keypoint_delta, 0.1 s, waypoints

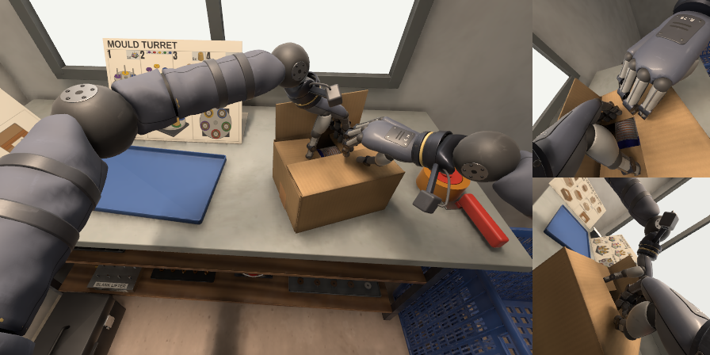R 194 358 413, -16 84 52, -75 -44 50, 15, tips 11 34 123, 21 64 125, 4 64 125, -12 65 121, -27 67 109. L 145 373 467, 4 99 -11, -86 -2 -50, 89, tips 15 5 125, 21 -99 125, 4 -99 125, -13 -100 121, -28 -100 105. Base. Head 4 46. Camera 1291, 0 72 70, 100 0 0

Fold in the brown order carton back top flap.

R500507501513508491490495507t505484503i500500501m500500500r500500500l499499500 L500504500503499502495500498t502498500i499499500m500500500r500500500l500500500 B500500500 E498499
